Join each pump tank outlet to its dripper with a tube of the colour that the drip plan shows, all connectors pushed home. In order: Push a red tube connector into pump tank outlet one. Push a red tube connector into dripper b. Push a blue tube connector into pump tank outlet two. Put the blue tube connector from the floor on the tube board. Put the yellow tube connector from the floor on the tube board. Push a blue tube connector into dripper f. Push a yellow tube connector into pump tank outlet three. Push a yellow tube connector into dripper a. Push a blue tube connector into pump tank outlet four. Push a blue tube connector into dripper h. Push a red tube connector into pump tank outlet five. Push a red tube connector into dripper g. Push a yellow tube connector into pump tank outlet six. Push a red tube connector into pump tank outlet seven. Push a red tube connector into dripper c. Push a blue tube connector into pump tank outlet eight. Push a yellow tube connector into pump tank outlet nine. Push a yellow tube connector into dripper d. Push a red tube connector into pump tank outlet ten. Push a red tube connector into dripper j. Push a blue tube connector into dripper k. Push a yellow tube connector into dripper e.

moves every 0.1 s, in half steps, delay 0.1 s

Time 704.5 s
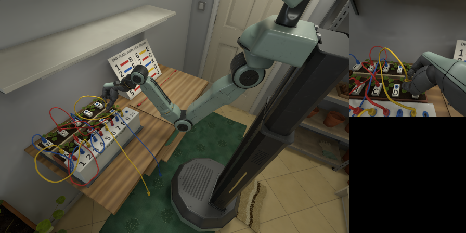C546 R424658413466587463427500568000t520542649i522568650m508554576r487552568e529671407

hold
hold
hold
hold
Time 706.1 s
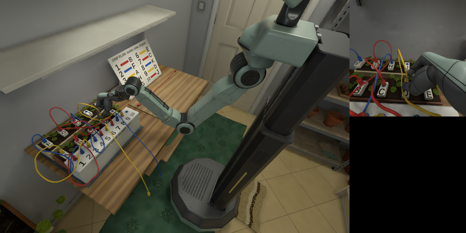C546 R417667406465586463427500568000t520542649i522568650m508554576r487552568e529672403

hold
hold
hold
hold
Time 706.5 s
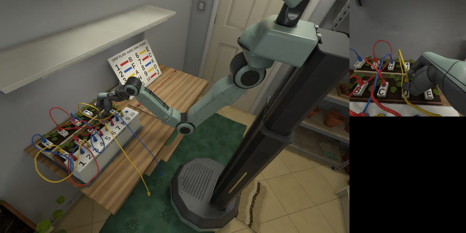C546 R417667406465586463427500568000t519542649i522568650m508554576r487552568e529672403

hold
R500508500
R500514502
R498510502
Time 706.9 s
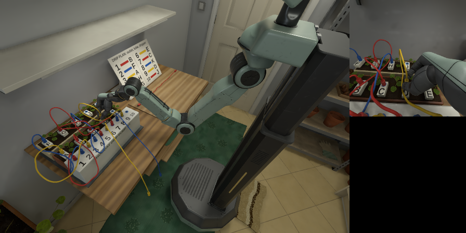C546 R417669406465586463427500568000t519542649i522568650m508554576r487552568e530673403

R498504500
R500502500
hold
hold
